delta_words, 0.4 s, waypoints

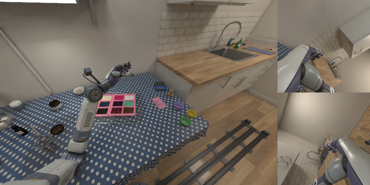R 483 63 289, 14 -17 98, 99 12 -12, 96, tips 15 -12 123, 21 106 124, 4 106 125, -13 107 122, -28 104 102. L -49 236 463, 97 -17 19, 21 5 -98, 96, tips 15 12 123, 21 -106 124, 4 -106 125, -13 -107 122, -28 -104 102. Base. Head 3 41. Camera 608, 0 66 75, 100 0 0

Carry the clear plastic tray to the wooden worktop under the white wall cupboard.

R left 52 down 67 away 70 tipnear 11 ccw 6 tipleft 4t500501500i500499500r500499500l500499500 L left 56 down 47 away 113 tipnear 12 ccw 4 tipleft 4t500499500i500501500r500501500l500501500 B500500500 E499500
